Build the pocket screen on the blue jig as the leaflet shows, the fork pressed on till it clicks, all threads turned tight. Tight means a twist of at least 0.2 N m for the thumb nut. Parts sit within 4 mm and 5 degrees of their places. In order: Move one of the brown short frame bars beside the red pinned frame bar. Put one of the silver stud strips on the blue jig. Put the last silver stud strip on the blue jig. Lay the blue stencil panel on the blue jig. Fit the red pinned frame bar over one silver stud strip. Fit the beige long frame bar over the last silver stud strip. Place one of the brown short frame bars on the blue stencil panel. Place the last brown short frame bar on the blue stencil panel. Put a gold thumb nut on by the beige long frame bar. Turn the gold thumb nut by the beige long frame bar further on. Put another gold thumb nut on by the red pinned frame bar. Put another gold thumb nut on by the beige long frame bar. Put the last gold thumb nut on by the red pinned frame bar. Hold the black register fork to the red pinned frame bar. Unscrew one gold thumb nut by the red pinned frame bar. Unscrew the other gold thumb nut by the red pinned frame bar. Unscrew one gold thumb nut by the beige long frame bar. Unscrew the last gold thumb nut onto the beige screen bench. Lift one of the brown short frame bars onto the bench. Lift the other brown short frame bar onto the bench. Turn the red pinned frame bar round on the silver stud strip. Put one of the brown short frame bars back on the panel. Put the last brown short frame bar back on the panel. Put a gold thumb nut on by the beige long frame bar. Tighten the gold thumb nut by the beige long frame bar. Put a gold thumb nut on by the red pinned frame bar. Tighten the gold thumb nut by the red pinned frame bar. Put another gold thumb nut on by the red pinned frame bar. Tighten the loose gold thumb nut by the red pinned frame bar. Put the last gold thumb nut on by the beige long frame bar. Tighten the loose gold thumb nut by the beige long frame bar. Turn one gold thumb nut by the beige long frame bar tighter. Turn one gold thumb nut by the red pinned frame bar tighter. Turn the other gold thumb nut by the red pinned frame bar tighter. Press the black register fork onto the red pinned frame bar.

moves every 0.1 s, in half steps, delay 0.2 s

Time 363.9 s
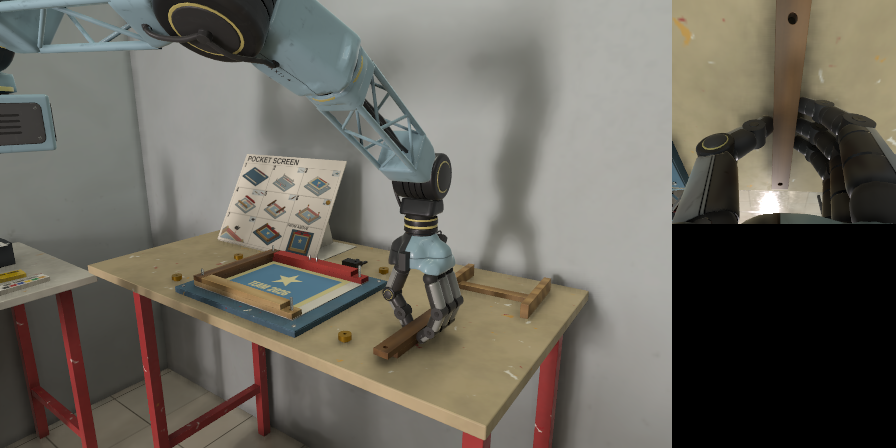C514 R537600461500600499579499438024t500476675i530523678m500523677r470523678e471469388

hold
R500500500
Rt500524490i500485495m500486495r500485495
Rt500511496i500493498m500493498r500493498
Rt500499500i500500501m500500501r500500501
Ri500501500m500501500r500501500
hold
Rt500500499i500501499m500501499r500501499
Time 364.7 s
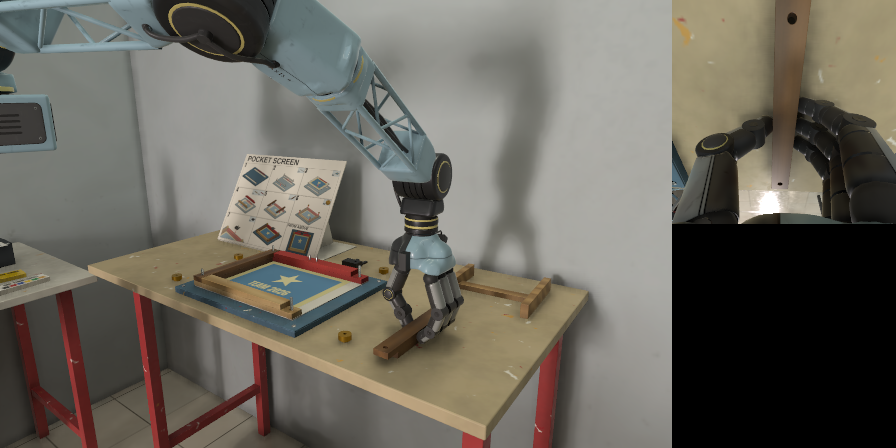C514 R537600461500600499579499438026t500475675i530524678m500523678r470523678e471469388

Rt500499500i500502500m500502500r500502500
Rt500495500i500506500m500506500r500507500
Rt500493500i500506500m500507500
Rm500505500
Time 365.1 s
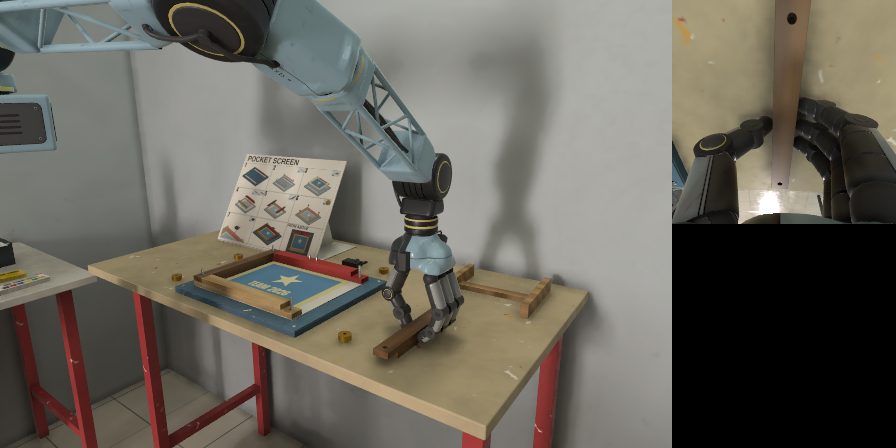C514 R537600461500600499579499438029t500473675i530526678m500525678r470525678e471469388

Rt500496500i500502500
hold
hold
hold
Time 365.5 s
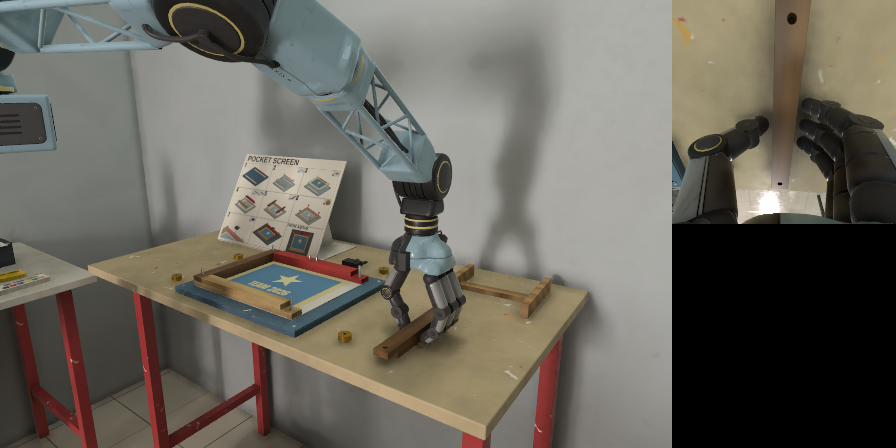C514 R537600461500600499579499438042t500466675i530531678m500531678r470531678e471469388

R498480500
R496458502
R487428511500500496500
R471418523501500492500
R453430537502500480500e484426480
